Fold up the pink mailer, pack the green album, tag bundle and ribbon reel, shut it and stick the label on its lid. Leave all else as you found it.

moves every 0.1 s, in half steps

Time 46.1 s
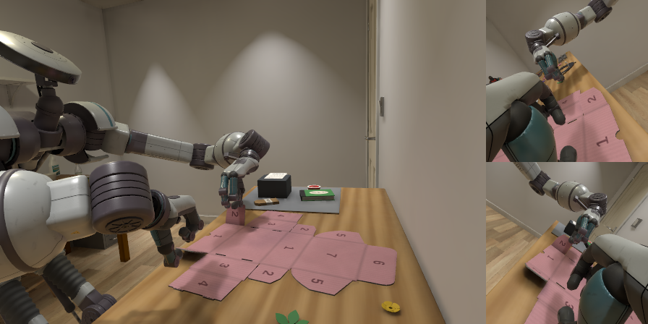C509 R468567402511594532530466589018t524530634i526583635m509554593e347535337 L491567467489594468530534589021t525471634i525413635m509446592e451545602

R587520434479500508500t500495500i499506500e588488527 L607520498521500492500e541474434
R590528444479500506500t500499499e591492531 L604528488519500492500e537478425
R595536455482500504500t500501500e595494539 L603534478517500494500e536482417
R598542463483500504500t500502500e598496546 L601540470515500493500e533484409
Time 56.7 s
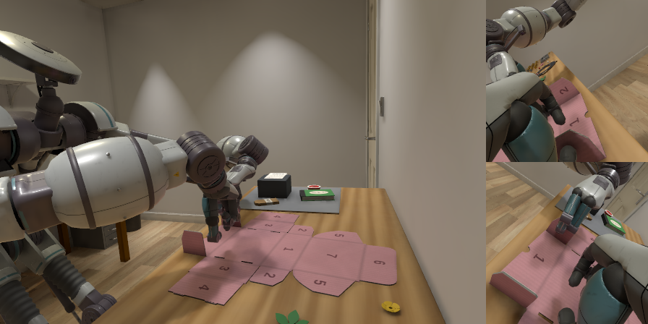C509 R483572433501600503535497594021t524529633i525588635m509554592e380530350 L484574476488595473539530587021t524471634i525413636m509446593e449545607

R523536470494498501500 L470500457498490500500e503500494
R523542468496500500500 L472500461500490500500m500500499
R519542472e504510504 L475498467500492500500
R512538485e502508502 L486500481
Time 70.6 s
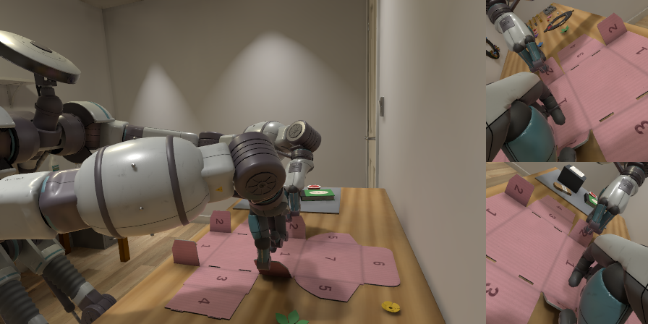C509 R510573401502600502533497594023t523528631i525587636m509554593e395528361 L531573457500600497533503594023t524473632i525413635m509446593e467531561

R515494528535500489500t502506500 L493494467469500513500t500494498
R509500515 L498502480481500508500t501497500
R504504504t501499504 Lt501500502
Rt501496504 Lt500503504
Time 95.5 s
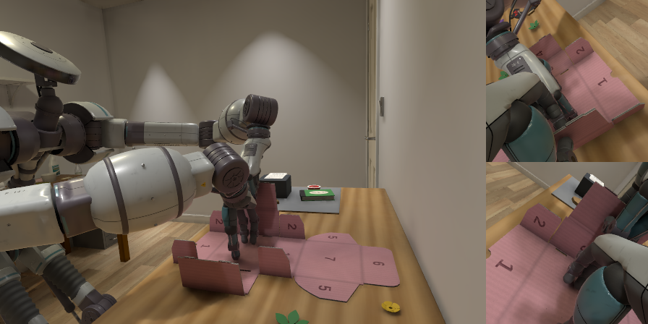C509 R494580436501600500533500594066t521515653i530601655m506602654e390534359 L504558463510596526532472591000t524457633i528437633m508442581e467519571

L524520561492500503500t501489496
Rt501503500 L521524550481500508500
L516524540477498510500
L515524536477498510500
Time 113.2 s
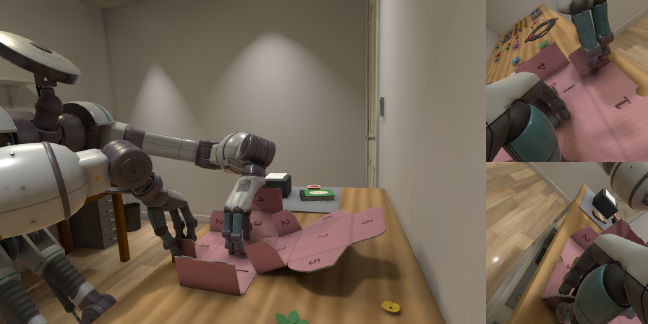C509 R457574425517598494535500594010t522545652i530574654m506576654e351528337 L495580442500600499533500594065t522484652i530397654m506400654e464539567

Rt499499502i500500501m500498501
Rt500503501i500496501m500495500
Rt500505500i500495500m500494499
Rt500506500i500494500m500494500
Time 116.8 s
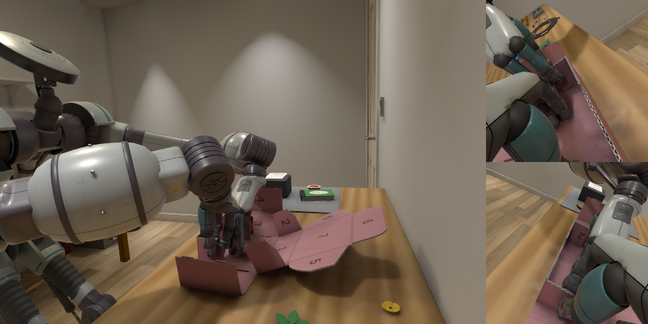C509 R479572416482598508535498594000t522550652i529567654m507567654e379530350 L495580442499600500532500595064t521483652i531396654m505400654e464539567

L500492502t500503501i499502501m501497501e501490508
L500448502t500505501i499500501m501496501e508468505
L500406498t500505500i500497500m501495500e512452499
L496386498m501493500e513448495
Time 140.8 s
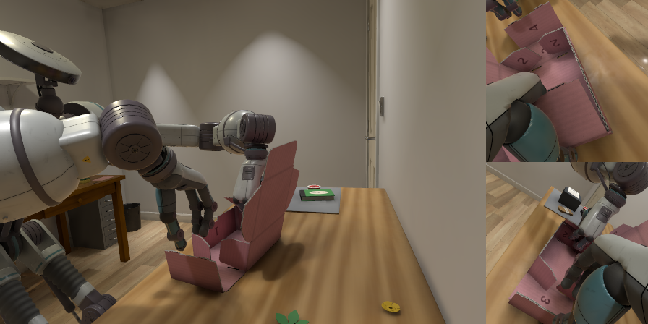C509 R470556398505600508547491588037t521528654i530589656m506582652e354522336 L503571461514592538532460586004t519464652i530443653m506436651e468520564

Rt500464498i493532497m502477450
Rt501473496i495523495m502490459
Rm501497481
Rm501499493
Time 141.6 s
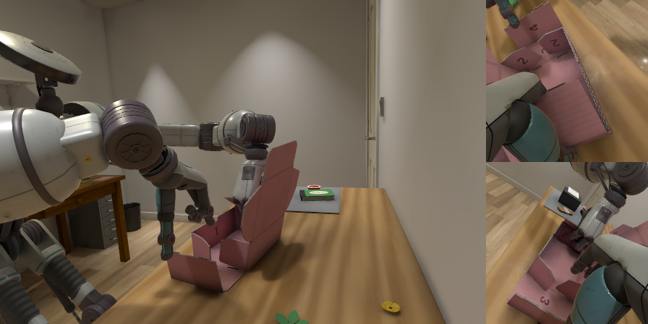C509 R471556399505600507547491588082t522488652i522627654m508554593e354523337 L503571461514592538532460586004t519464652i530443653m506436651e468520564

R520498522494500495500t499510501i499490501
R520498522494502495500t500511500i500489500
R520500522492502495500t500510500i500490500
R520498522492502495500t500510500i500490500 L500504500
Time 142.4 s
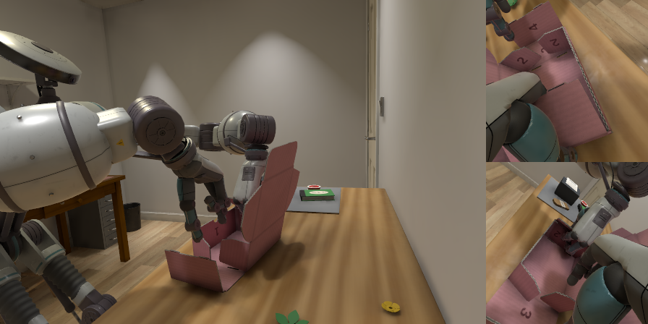C509 R480555408512599498548497588042t521514653i521599655m508554593e363522340 L503571461514592537532460586004t519464652i530443653m506435651e468520564

R520500522492502495500t500510500i501489500e521490508
R520502522492502495500t500509500i501489500e521490508
R520506520495502493500t500509500i500495500e517496508
R516514518496500496500t500509500i500495500
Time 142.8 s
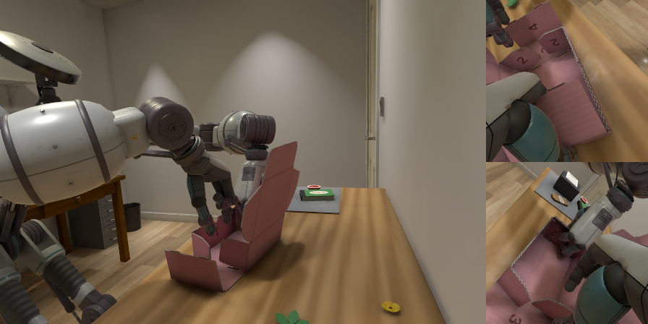C509 R484555412514599493549499587026t521524653i522588655m508554593e368521342 L503571461514592538532460586004t519464652i530443653m506435651e468520564

R509520511496500498500t500502499i500495499
R504526504t501511497i502484496m500500497
R502518500t500501500i500499500m500500501
Rt500503500i500499500m500500501
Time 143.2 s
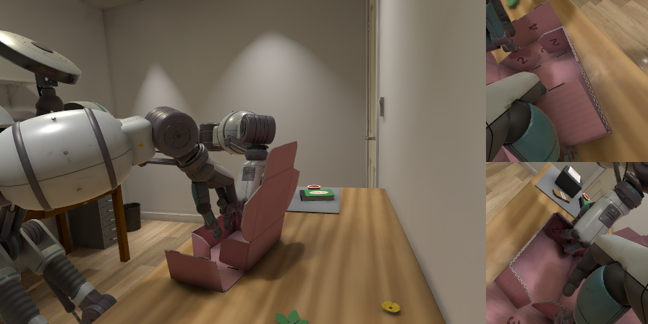C509 R486560414516598491549500587011t522535652i524577653m508554591e369522343 L503571461514592538532460586005t519464652i530443653m506435651e468520564

Rt501512498i501491498m500500498
Rt500499501i500503501m500500501
Rm500500501 Lt505471491i498523488m500490502
Lm501491500
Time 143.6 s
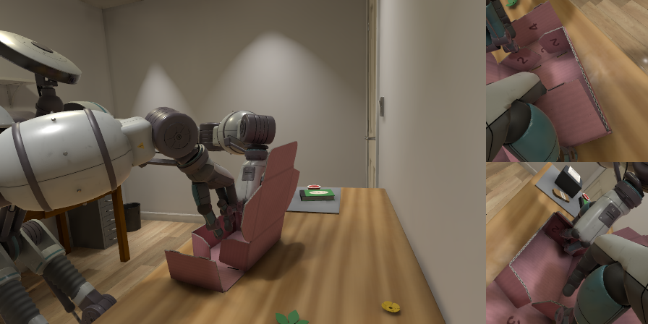C509 R486560414516598491549500587012t522535653i524580654m508554593e369522343 L503571461514592538532460586005t519463652i530442653m506433652e468520564

R500500500 Lm501491499
Ri499501500 Lm500490500
Lm499490502
hold
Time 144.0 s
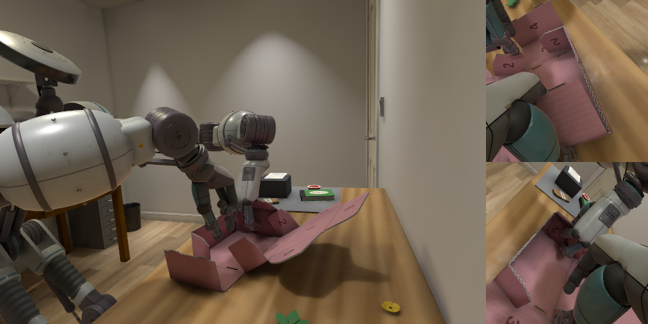C509 R486559414516598491549500587016t521532653i523583655m508554593e369522343 L503571461514592538532460586012t519463652i530443653m507419652e468520564

hold
hold
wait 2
R530502483504502502500t500505500i500497500
R553506471505502507500t500506500i501495500
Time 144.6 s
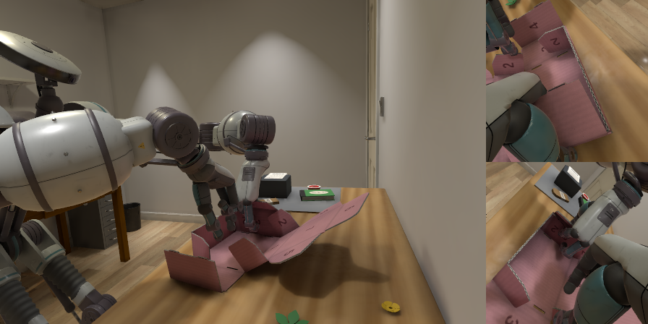C509 R488559412515598492549500587015t521533653i523583655m508554593e370523343 L503571461514591538532460586013t519463652i530443653m506417653e468520564

R544522478t500506500
R521536490t500504499
R504540496t501512497i502489497m500500497e498508500
R498536500t500500499i499500500m500501500e498508500
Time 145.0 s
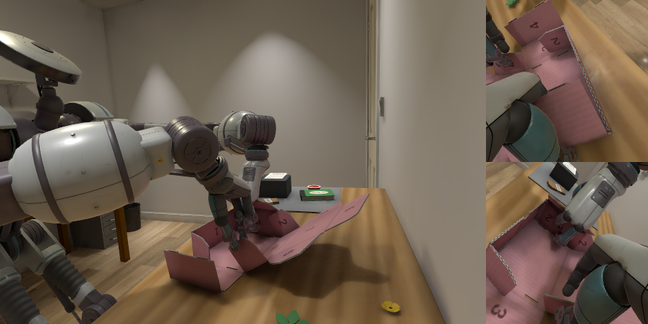C509 R494565410513599493550500587006t522539653i524578655m508554593e374525346 L503572461514591538532460586013t519463652i530443653m506417653e468520564

R498522500t500506498i500494498m500500499
Rt499495502i499504502m500500502
R500502500t500501500i500498500m500499500
Rt501507498i501492498m500500497
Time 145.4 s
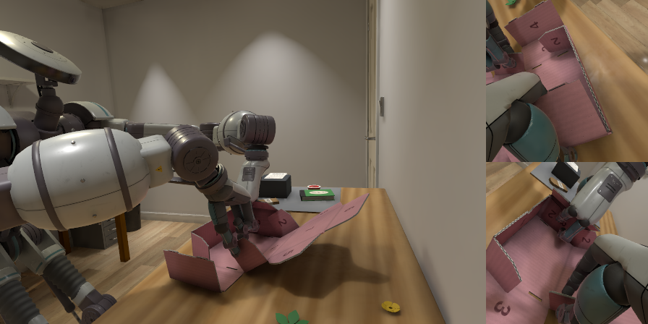C509 R494569409513599493550499587002t521542653i524575655m509554592e374526346 L503572461514591538532460586013t519463652i530443653m506417653e468520564

Rt500497500i500502500m500500501
hold
Rt499497502i499503502m500500502
hold
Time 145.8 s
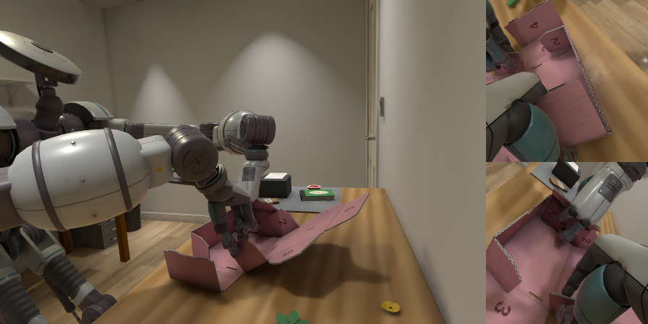C509 R493569410513599493550500587004t521540653i524576655m509554593e374526346 L503572461514591538532460586013t519463652i530443653m506417653e468520564

Rt500504501i500496501
Rt500505500i501495500
Rt500505500i501494500
Rt500505500i501493500
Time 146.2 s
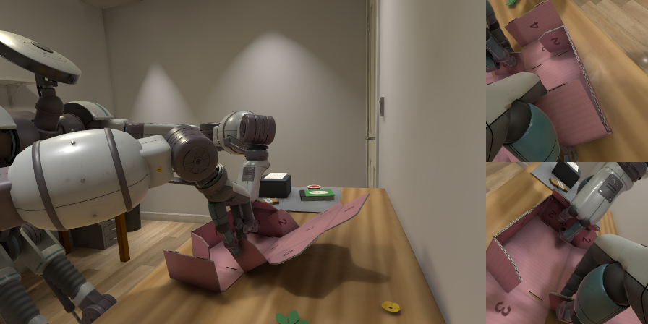C509 R493569410513599493550500587000t521546653i525570655m509554593e374526346 L503572461514591538532460586013t519463652i530443653m506417653e468520564

Rt500504500
Rt500505499i501493498
Rt502517493i503482492m500500497
Rt504529487i506471486m500499496
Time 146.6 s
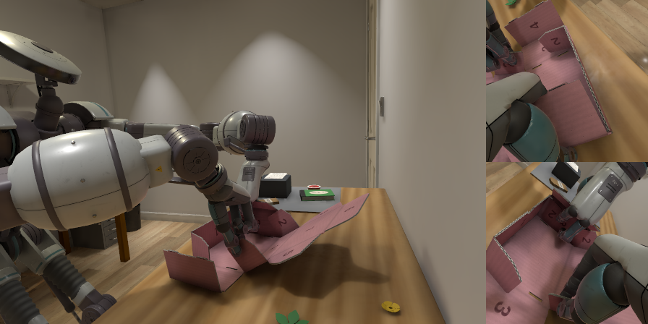C509 R493569410513599493550499587000t521547654i525567655m509554593e374526346 L503572461514591538532460586013t519463652i530443653m506417653e468520564

Rt504532485i506468484m500500496
Rt504532485m500500496
Rm500500496
Rt504531486i506468484m500500496
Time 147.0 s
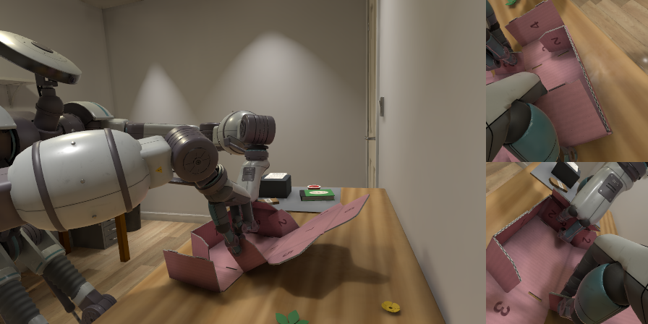C509 R494569410513599493550499587000t522549653i525566655m509554587e373526346 L503572461514591538532460586013t519463652i530443653m506417653e468520564

Rm500500496
R510498499500496502500
R526498499500488502500m500500496
R538500498500482500500
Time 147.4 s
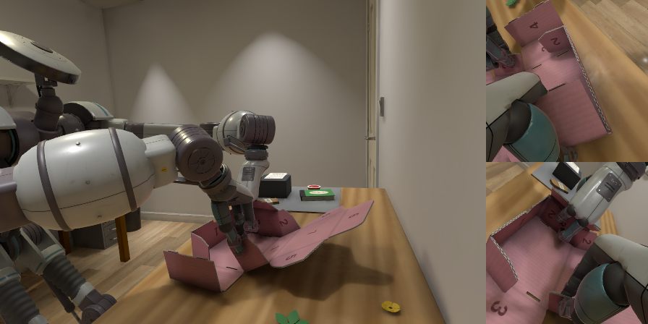C509 R496569409513599494546499589000t522549653i525566655m509554582e376527347 L503571461514591538532460586013t519463652i530443653m506417653e468520564

R542502498498478500500
R532504497498482500500m500501498
R516508500
R500512500
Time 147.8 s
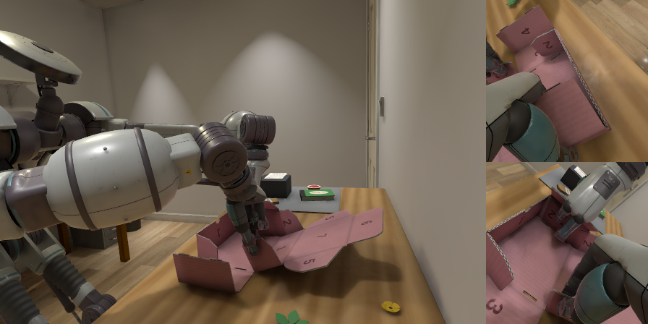C509 R502569409513599496536499593000t522549653i525566655m509555579e384528352 L503572461514592538532460586014t519464653i530442653m506417653e468520564

R490514501498500498500
R484516502496500496500
R483518504
R483520506498500498500e481502488
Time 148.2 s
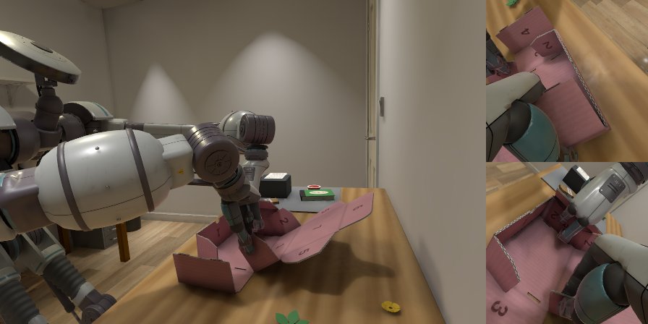C509 R500569410516599494536499593000t522549653i525566655m509555579e381528350 L503571461514592538531460586014t519464653i530442653m506417653e468520564

R481522506498500498500
R479524506
R479526508498498500500
R479530508498498500500
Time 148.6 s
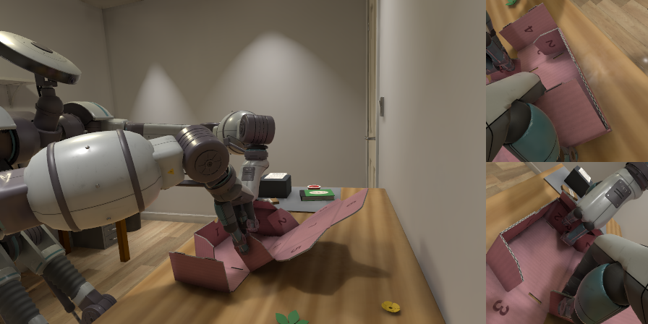C509 R497569411519598493536499593000t521549652i525566655m509555579e377528348 L503571461514592538532460586014t519464652i530443653m506417653e468521565

R479534508500498500500
R479538508500498500500
R479544508498498500500
R479548508
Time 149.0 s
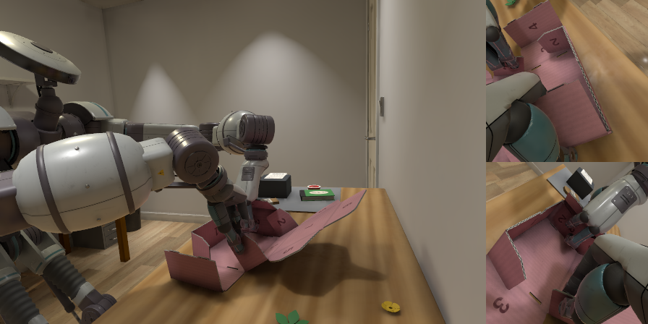C509 R494569412521597493536499593000t520550652i525567655m509555579e374529346 L503571461514591538532460586014t519464652i530443653m506417653e468521565

R479550510500498502500
R483546508500498502500
R492540501
hold
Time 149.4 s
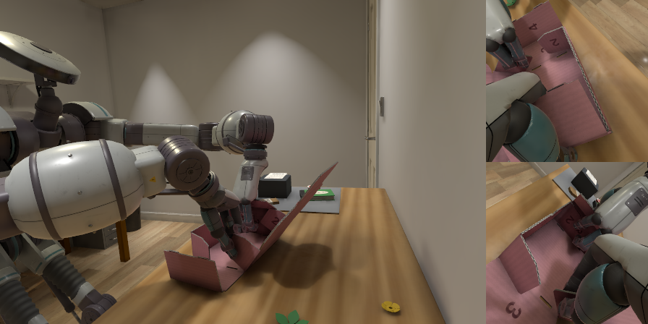C509 R490573414523597492536499593000t521550652i525566655m509555578e371530345 L502571461514591538532460586013t519463652i530443653m506417653e468521564

hold
hold
R496524496500514504500
R488522495500526504500e475490486
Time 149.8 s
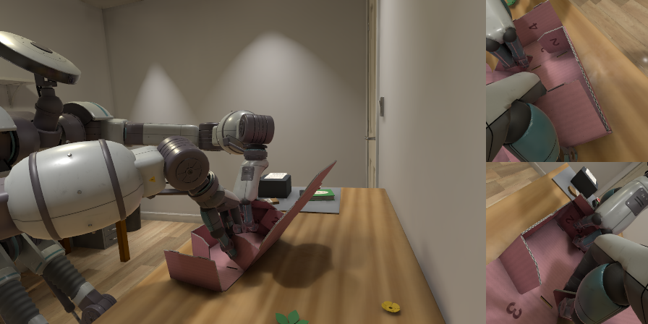C509 R490573414523597492537499593000t521549652i525566655m509555578e370530345 L503571461514591538532459586013t519463652i530443653m506417653e468521564

R486522499500520502500
R486524503
R487526505
R490526503
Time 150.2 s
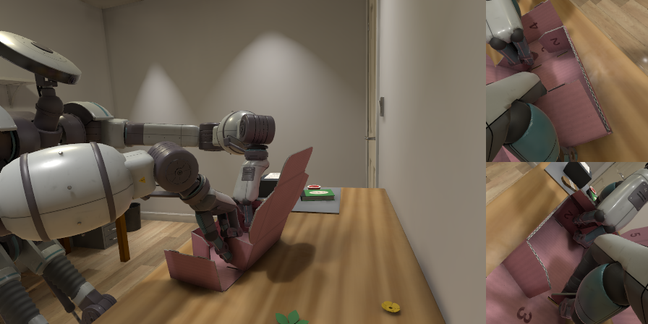C509 R487575414522597489548499588000t520550652i525566655m509555578e367529343 L503571461514591538532460586014t519464652i530443653m506417653e468520565

R492526503
R492528503502500504500
R492530503
R494532503
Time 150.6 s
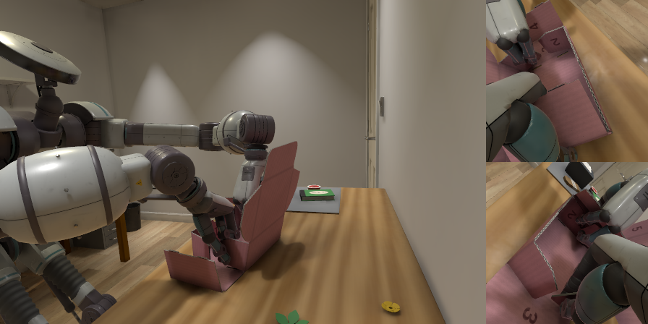C509 R486576415522597488548499588000t518549652i525565655m509556576e366530342 L503571461514591538532459586013t519464652i530443653m506417653e468520564

R496530504
hold
hold
R496528502498500496500
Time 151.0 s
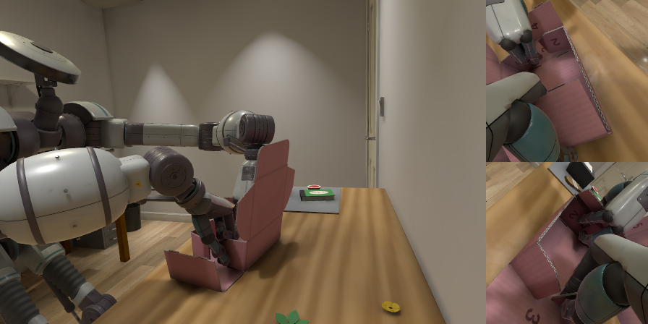C509 R485577415523597488548500588000t518549652i525564655m509556575e365530342 L503571461514591538532459586013t519464652i530443653m506417653e468520564

R494532503493500487500
R492532503490500483500
R494530503491500485500
R496526502497498492500
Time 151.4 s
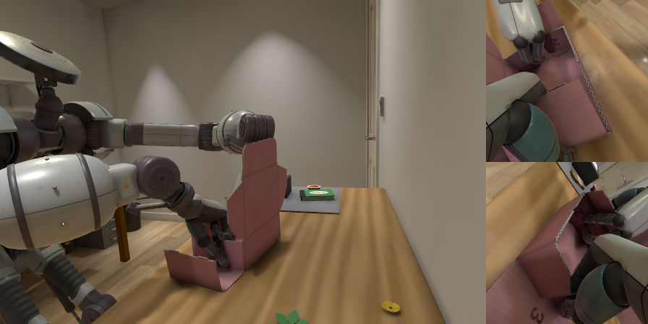C509 R484579416536591480549500587000t518549652i525564655m509556576e361531341 L503571461514591538532459586013t519464652i530443653m506417653e468520564

R500522500500498500500
hold
hold
Li498521489m500504501
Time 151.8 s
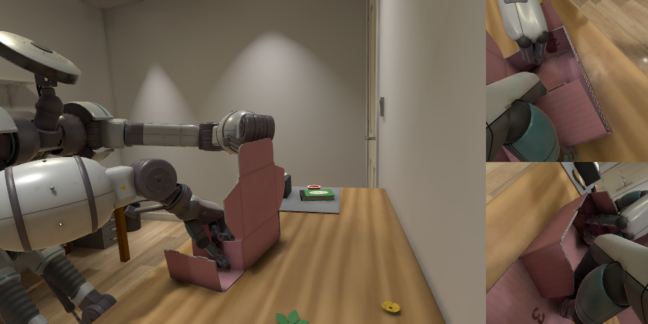C509 R484579416538590479548500588000t518549652i525564655m509556576e360532340 L503571461514591538532459586013t519463652i530443653m506417653e468520564

Lm500514495
Lm500516493
Lm500515493
Lm501514491
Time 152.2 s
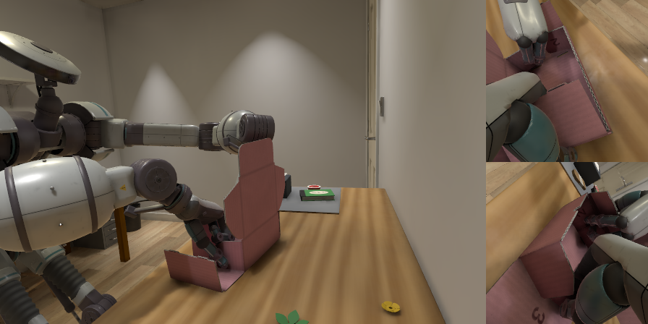C509 R484579416538590479548500588000t518549652i525564655m509556576e360532340 L503571461514591538532459586004t519464652i530443653m506435646e468520564

Lm501514491
Lm501513490
Lm500513490
hold
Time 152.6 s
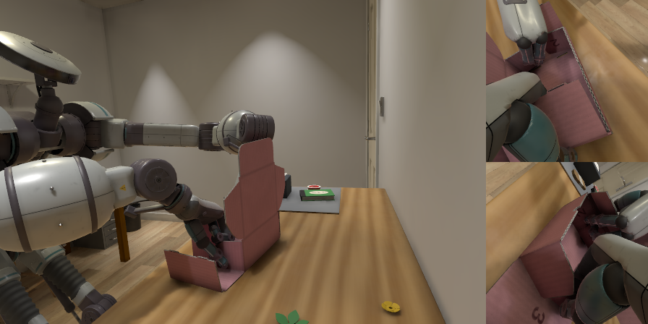C509 R484579416538590479548500588000t518549652i525564655m509556576e360532340 L503571461514592538532460586003t518465653i530444653m506439643e468520564

hold
R500516500502500502500t505524490i504476489m500500502
R500512500500500500500t502508497i502492497m500500501
R500508500500500500500t500499500i499500500
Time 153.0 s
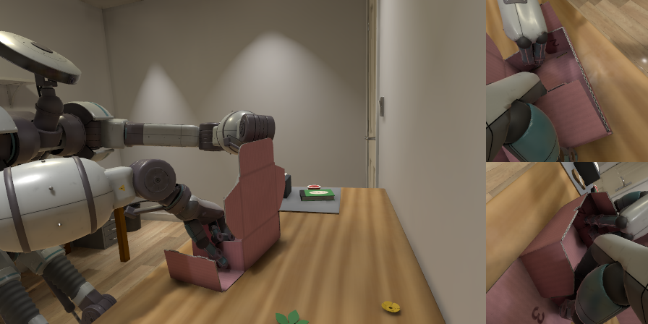C509 R484579416539590479548500588000t518548653i526565655m509556576e359532340 L503571461514592538533460585003t518465653i530444653m506440642e468521564

R500504500i499501500
R500498500i499501500
R500490500502500502500t500500499i500501500
R502474498505500509500t500498500i499503500m500500501
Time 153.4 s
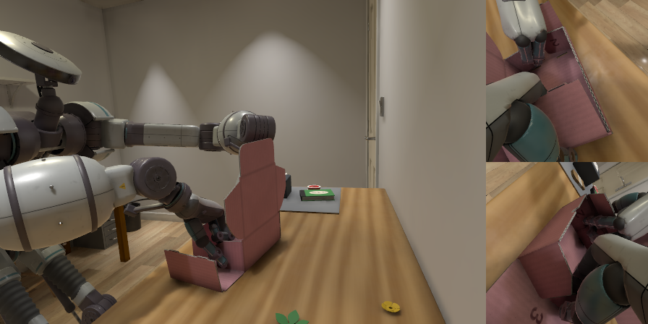C509 R484578416538590480548500588000t518546652i525567655m509556577e360531340 L503572461514592538533460585003t518465653i530444653m506440642e468521564

R500458498509500515500t502494500i499508499m500499505e518472502
R493442493512500521500t503490500i499512499m500500506
R479432486516500526500t503489501i499513500m500499510
R461430468519502530500t502491501i499510501m500499505
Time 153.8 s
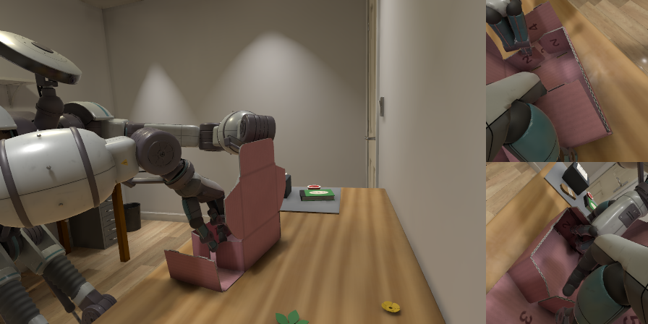C509 R482567414525596487548499588010t520537653i524578654m509555583e362525340 L503571461514592538533460585003t518465653i530444653m506439642e468520564

R447434451521502530500m500497506
R441450424526500527500t500498500m500499505e450482479
R446472414528498521500m500500506e440492478
R468490439519500512500m500501503e463502488
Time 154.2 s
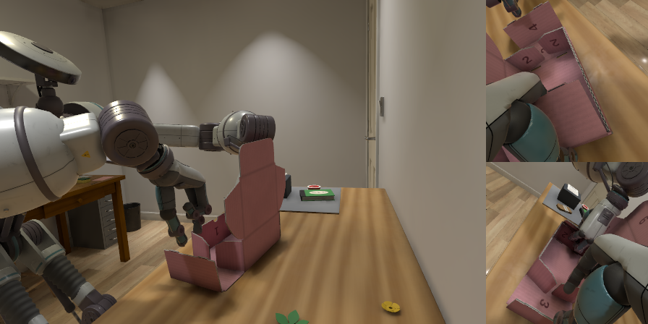C509 R468555400506600506549491587016t521532653i523583655m509554592e352522336 L503571461514592538533460585003t518465653i530444653m506440642e468521564

R490500477m500501502e486504497
R500502498
R502502500500500502500
hold
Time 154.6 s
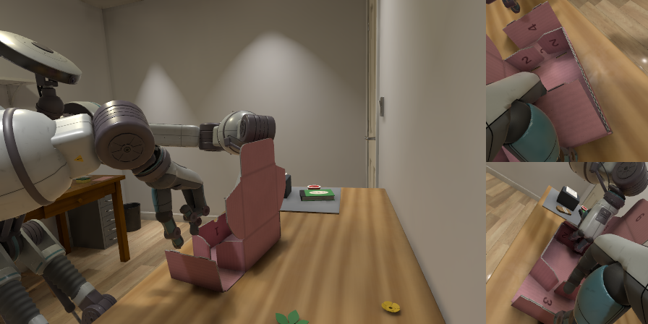C509 R468555399505600508549491587016t521532653i523583655m509554593e351522336 L503572461514592538533460586003t518465653i530444653m506440642e468520564

hold
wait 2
R500502500
R500504500
hold
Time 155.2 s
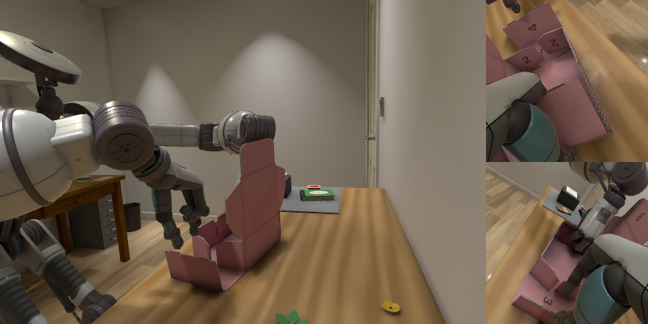C509 R468556399505600508549491587016t521532653i523583655m509554593e351522336 L503571461514592538533460586003t518465653i530444653m506440642e468520564

hold
hold
R497524486509500495500t500502500i499499500
R492546475517498490500
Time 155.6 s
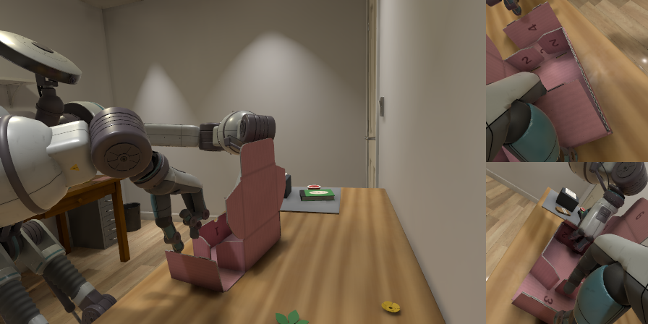C509 R468559397507599512549486586015t521533653i523583655m509554593e349523335 L503572461514592538533460586003t518465653i530444653m506440642e468520564

R494558481515498491500i500499500
R502556498
R507554509e498514502
R505550509
